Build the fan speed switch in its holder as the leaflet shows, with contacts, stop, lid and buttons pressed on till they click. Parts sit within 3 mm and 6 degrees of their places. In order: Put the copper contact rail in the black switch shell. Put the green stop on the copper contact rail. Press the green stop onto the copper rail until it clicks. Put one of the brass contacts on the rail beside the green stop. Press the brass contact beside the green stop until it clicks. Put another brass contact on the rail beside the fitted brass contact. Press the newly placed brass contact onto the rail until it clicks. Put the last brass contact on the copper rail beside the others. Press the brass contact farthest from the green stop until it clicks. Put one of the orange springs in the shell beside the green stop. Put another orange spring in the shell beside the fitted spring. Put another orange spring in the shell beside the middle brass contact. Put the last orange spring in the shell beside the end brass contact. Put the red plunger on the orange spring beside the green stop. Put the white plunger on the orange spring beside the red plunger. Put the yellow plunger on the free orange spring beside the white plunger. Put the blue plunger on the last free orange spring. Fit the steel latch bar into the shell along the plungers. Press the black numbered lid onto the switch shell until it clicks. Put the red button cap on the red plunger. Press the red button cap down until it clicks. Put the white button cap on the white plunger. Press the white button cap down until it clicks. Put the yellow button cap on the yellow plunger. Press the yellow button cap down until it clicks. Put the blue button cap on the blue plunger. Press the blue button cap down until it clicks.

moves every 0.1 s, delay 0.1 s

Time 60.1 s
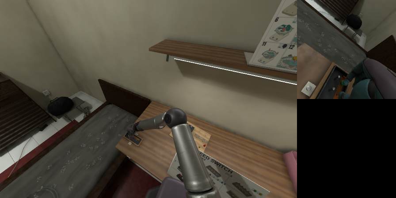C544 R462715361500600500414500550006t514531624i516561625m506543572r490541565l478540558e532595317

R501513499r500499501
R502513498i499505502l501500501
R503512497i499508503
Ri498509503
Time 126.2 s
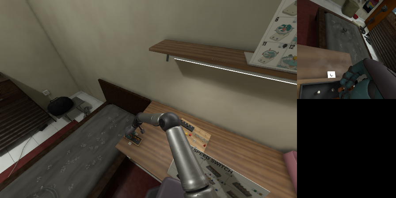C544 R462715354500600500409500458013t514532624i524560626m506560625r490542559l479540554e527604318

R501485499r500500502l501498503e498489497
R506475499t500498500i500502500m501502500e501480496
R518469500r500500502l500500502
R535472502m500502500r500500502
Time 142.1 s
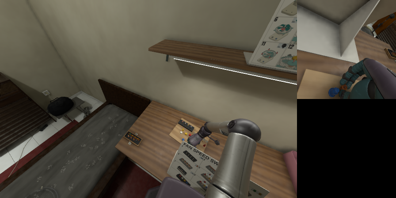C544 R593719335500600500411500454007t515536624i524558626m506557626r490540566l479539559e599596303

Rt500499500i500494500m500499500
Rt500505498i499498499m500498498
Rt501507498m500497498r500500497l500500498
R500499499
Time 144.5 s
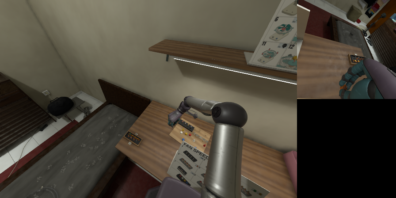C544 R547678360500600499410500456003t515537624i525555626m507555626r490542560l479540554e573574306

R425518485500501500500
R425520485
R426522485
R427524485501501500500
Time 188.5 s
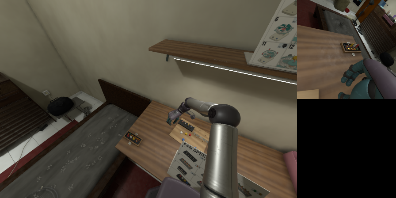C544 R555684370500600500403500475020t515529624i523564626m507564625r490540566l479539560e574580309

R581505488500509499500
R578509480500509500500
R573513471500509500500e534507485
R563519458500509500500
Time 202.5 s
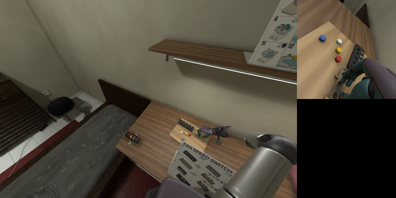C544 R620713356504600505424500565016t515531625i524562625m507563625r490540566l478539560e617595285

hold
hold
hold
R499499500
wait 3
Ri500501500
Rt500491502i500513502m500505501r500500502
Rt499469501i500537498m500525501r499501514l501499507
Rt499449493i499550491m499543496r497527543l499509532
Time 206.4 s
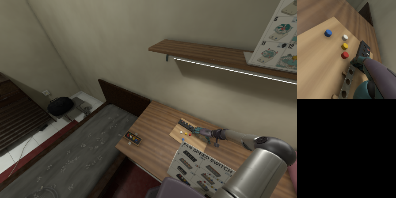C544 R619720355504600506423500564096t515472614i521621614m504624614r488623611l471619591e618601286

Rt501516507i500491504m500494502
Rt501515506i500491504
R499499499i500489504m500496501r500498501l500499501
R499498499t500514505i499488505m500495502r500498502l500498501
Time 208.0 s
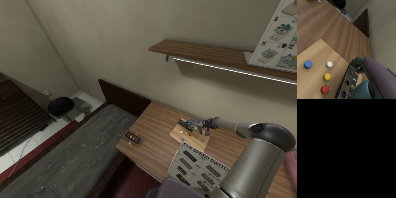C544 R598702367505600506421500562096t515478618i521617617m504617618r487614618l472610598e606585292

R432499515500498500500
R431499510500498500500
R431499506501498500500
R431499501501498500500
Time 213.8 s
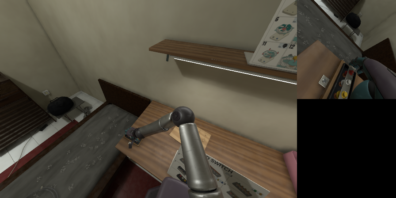C544 R465714352506599510414500550096t515478618i521617617m505617618r487613618l472610598e541593318

hold
hold
R500500499500500500500
hold
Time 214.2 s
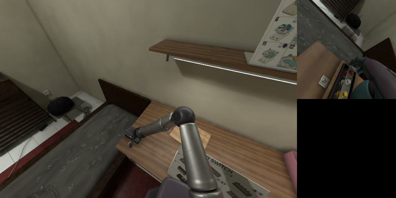C544 R465714352505600509414500550096t515478618i521617617m505617618r487613618l472610598e541593318

R500499499
R500497498
R500495498
Rt501516505i499485505m500497501
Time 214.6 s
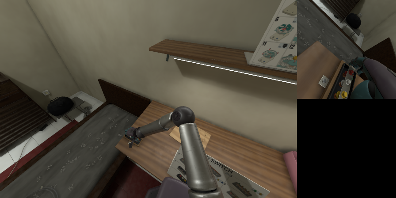C544 R465713352505600508414500550096t515478618i521617617m505617618r487613618l472610598e541593318

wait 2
R501499499
R500500499
R500500498500500501500
hold
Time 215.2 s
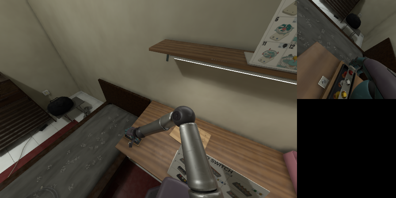C544 R465713352505600509414500550096t515478618i521617617m504618618r487613618l472610598e541592318

R500500498
R500500499
R500501500
R501501500500501501500
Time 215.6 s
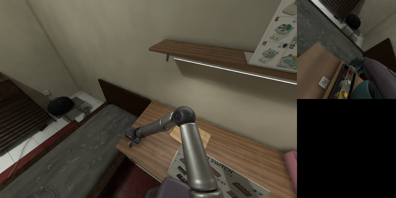C544 R465713351504600508414499550096t515478618i521617617m504618618r487613618l472610598e542593318

R501501500499501501500
R502501500497500502500
R501501500494500504500
R501500500493500504500
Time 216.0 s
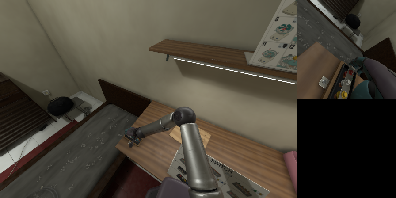C544 R465714352503600507414499551096t515478618i521617617m504618618r487613618l472610598e542594318

R501500499
hold
hold
hold
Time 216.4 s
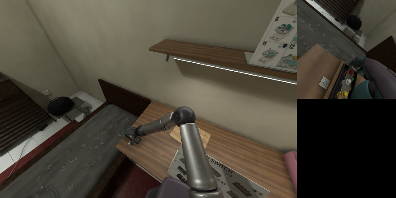C544 R465714352500600501414499551096t515478618i521617617m504618618r487613618l472610598e542594318

R500499499500500501500
R500501499497500502500
R501503499494500503500
R501504499
R500504499
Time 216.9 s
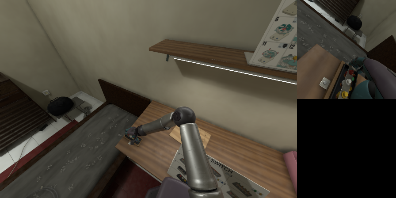C544 R465715352498600498414499551096t515478618i521617617m504618618r487613618l472610598e542594318

hold
R500501498
hold
hold
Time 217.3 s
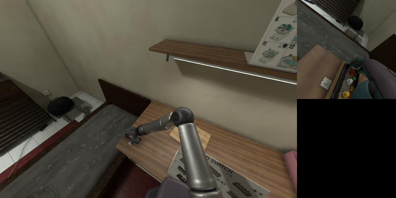C544 R465716352497600495414500551096t515478618i521617617m504618618r487613618l472610598e541595318

hold
hold
hold
hold
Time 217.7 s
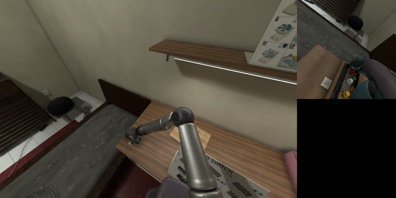C544 R465716352497600495414500551096t515478618i521617617m504618618r487613618l472610598e541595319

hold
Rt502509503i500492503m500498500
Rt500501500i500499500m500499500
Rt500498499i500502499m500502499r500502499l500502499
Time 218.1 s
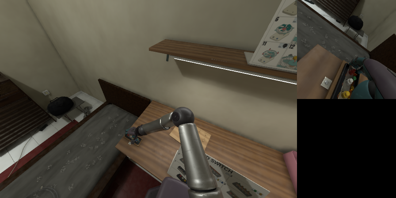C544 R465716352497600495414500551096t516479618i521618617m504618618r487613618l472610598e541595319

Rt499496497i500503497m500504497r500505497l500504497
Rt499492495i500504496m500506495r500510493l500508493
Rt498493496i500504497m500504497r500508494l499508493
Rt499496498i500502499m500501500r500506496
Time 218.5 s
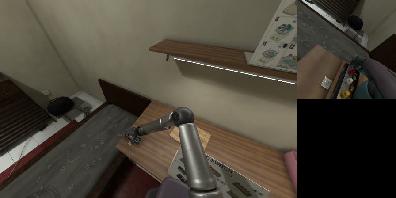C544 R465716352497600495414500551096t515472614i521622613m504623614r487620613l472616593e541595319

hold
R501494499t501500500
R501484499
R504472500500501500500t501507504i500490507m500489507r501488508l501490509
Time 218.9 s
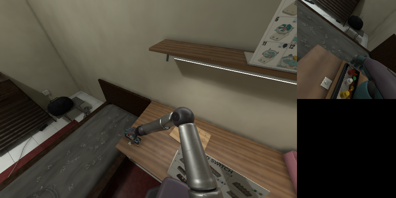C544 R465715352497600495414500551096t515470613i521623613m504623614r487624611l471620589e541593318

R512463502500503500500t500512507i500488508m500488508r501487509l501489510
R527463506500508500500i500488508m500488508r500487508l501489509
R548472511500516500500t500507504i500489506m500488505r500486504l500490507
R565483515499523500500i500489505m500488503r500486502l500487507
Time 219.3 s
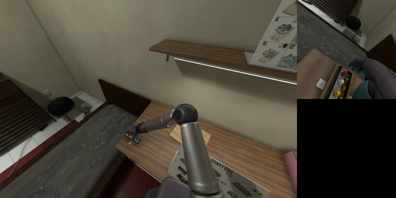C544 R468705353497600496416500554096t515480619i521612621m504612622r488611620l472609599e542584315

R575492518499527500500t500505502i500488503m500489501r500488501l500490506e569500497
R578497518499529501500t500508503i500491501m499487500r500488500e572507495
R579499518500529500500t500511503i500488500m499489500r500495500l500499501e568510492
R578500518500529500500t500509502i500495500m500495500r500495500l501495502
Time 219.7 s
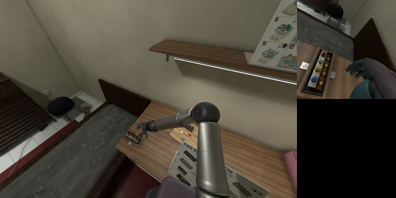C544 R491701359495600496434500575096t515487622i521597625m504597625r488595622l472597606e563582313

R578499519500529500500t500506501i500495500m500497500l500498501
R578500519500529500500t500507500l500496502
R579499519500529500500t500507500e540503483
R579500518500529500500t500506500
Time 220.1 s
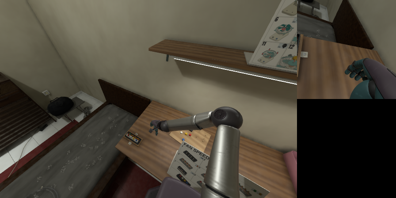C544 R519702367493600498467500594076t515499624i521590625m504590625r488590622l472592608e584584307

R579499518500529501500i500498500m500499500
R579499519500529500500t500503500i500499500m500500501
R579499519500529500500t500502500e519499487
R578499519500530500500i500501500e516500490
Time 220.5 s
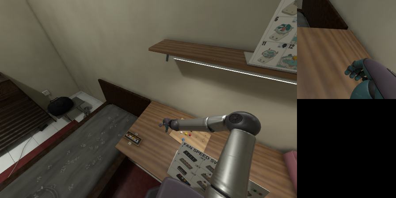C544 R542702372492600500495500600071t515503624i521589625m504589625r488590622l472591608e592584303

R578500519500530500500m500500499e514503492
R577501518500529500500
R573503517500527500500
R567506516501525500500
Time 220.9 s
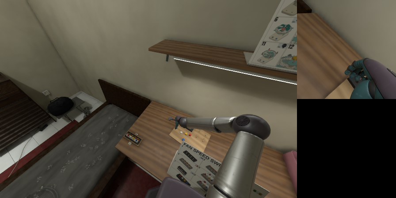C544 R568702380492600502529500596070t515504624i521589625m504589625r488590622l472591608e597585300

R559509514501523500500
R549513511501519500500
R537516508500516500500
R526517505500512500500
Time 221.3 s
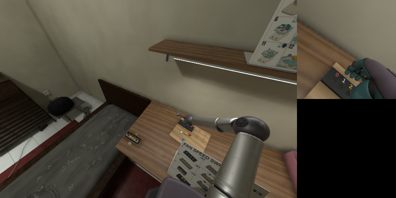C544 R588705385492600504554500584071t515504624i521589625m504589625r488590622l472591608e599588300

R515516503500509500500
R507512501500506500500
hold
hold
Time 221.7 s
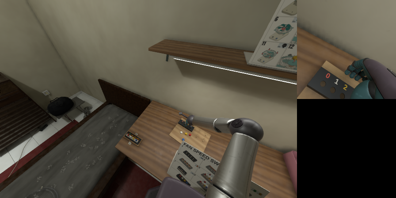C544 R595710387493600505563501577071t515504624i521589625m504589625r488590622l472591608e599594302

hold
hold
hold
R500506500501500499500
R499512502501501499500e501514504
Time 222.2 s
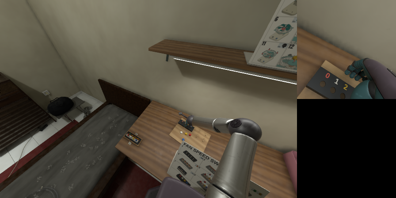C544 R595711387493600505564500577071t515504624i521589625m504589625r488590622l472591608e599595303

R499517502
R499516502
R499514500
R499510499
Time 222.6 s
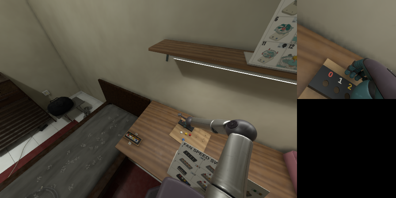C544 R595716388494600506565500576071t515504624i521589625m504589625r488590622l472591608e599599304

hold
hold
hold
hold
Rt500513500i500488500m500488500r500488500l500487501
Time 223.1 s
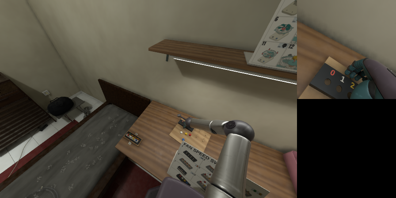C544 R595719388494600506565500576071t515504624i521589625m504589625r488590622l472591608e599601305

hold
Rt500512500i500488500m500488500r500488500l500489500
Ri500498500m500501500r500497500l500499499
Rt501521497i500492499m500498499r500498500
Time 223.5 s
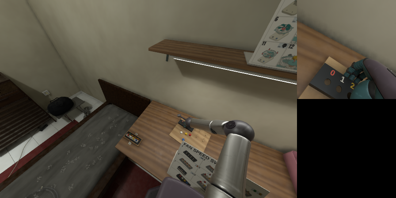C544 R595719388494600506565500576053t515512624i521579626m504579625r488578622l472578609e599601305

Rt502536491i499486497m500495498r500496499
R501498499t502537490i499482497m501492498
R501496499t502537490i499478496m501488498l500497500
R500491499t501536490i500477496m501487498
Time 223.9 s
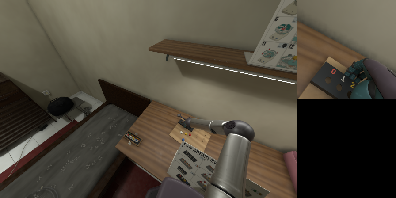C544 R595718388494600506565500576050t516516624i520581625m504581625r487580622l472579609e599601305

R500483498
R496473497t501535490i500480496m500489498
R489463496500499500500t500532492i500481497m500490498
R475461493t500530492i500482497m500491498r501496499
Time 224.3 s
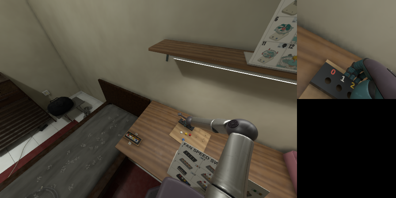C544 R594713387494600506565500576050t516515624i521580625m504580625r487579622l472576609e599597304

R459465489500498500500t500529493i500483497
R445476486500497500500t500528494i500484498e484478501
R437486484500497500500m501492499
R434494483500497500500t499527494i499485498r500497500
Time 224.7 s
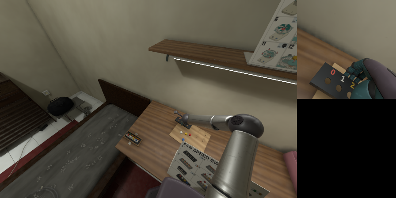C544 R581702384494600506563499577050t516515624i521580625m504580625r488580621l472576609e595587303

R432498483500497501500
R432499483500497501500
R433499483500497500500
R433499483e471503515
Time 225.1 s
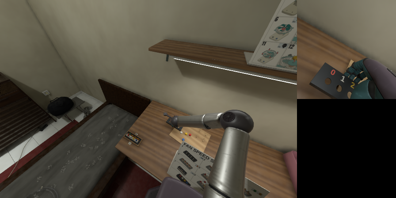C544 R559702379493600506561499580051t515515624i521580625m504580625r488580622l472576609e587585306

R433499483500497500500
R432499482
R432499483500497500500
R432499483500497500500
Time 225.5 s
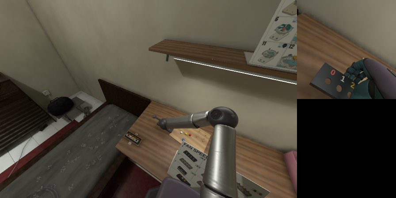C544 R533701373493600506558499581051t515515624i521580625m504580625r488580622l472576609e574586312

R432499483500497500500
R433499482500497501500t501528494i500484498m500491498
R433499482500497500500
R433499483500497500500
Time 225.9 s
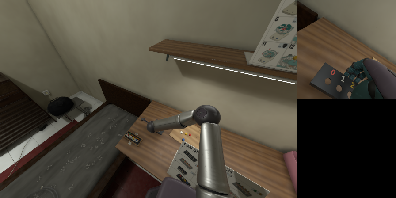C544 R511701368493600505555499583051t515515624i521580626m504580625r488580622l472576609e561589316

R432499483500497500500e456516509
R433499483
R434499483500497500500
R438500483
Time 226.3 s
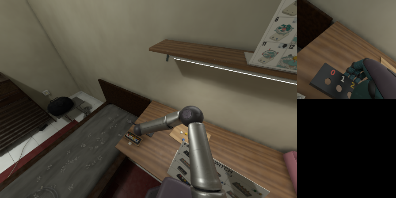C544 R491702363493600505553499585051t515515624i521580626m504580625r488580622l472576609e550592318

R443501485500497500500
R451504487
R461507490
R473510492500499501500
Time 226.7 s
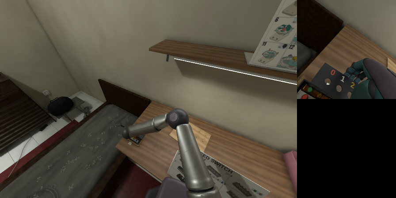C544 R473702359493600505551499586051t515515624i521580626m504580625r488580622l472576609e536597319

R485511495
R494510497
hold
R500502499
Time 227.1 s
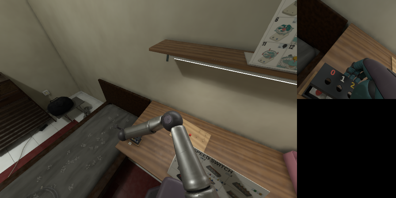C544 R467706357492600504550500586051t515515624i521580626m504580625r488580622l472576609e530602318

hold
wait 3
Rt502528494
hold
hold
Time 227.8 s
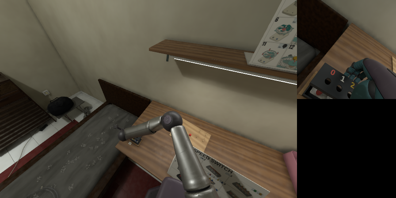C544 R468707357492600505550500587051t515515624i521580626m504580625r488580622l472576609e530602318

R500499497
R499500496
R498500494
R497501493
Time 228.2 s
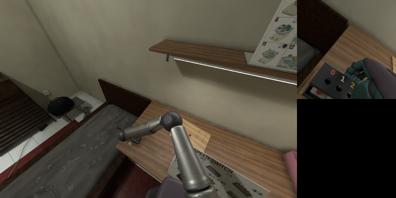C544 R467707356492600505550500587051t515515624i521580626m504580625r488580622l472576609e529602318

R497501492501499500500
R497501492
R498503494502499499500
R498504496504500498500
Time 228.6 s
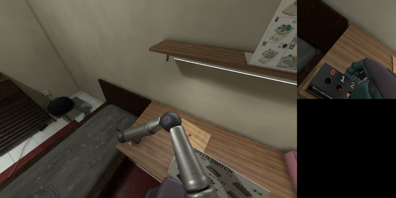C544 R466707355492600505549499587051t515515624i521580626m504580625r488580622l472576609e528602318

R499506497505500498500
R499506497505500497500
R500506497505500497500
R499506498505500497500
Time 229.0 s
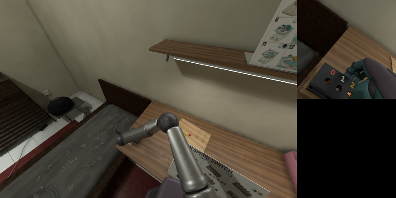C544 R466710354495599510549494587051t515515624i521580626m504580625r488580622l472576609e525603318

R499506498505500497500
R500506498504500498500
R500505498
R501503499
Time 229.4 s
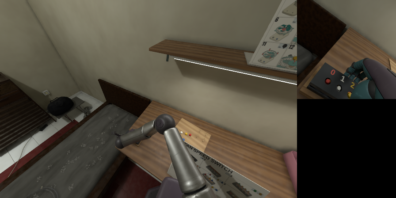C544 R466712354498599515549488586051t515515624i521580626m504580625r488580622l472576609e522605317

R501502500
hold
R501501500498500501500
R501501501496500503500
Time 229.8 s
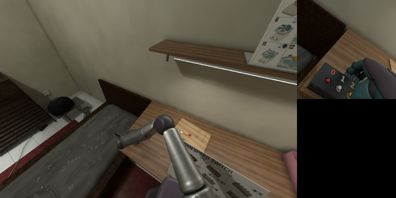C544 R466713354498599516549487586051t515515624i521580626m504580625r488580622l472576609e521606317

R502502501492500505500
R501502500491500505500
R501502500493500504500
hold
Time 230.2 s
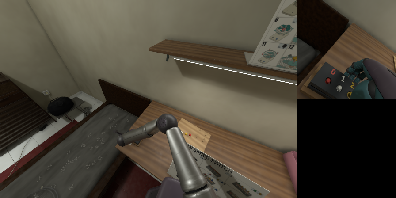C544 R466713354493600507549497587051t516515624i521580626m504580625r488580622l472576609e525606318

hold
Rt501529493m500491498
hold
hold
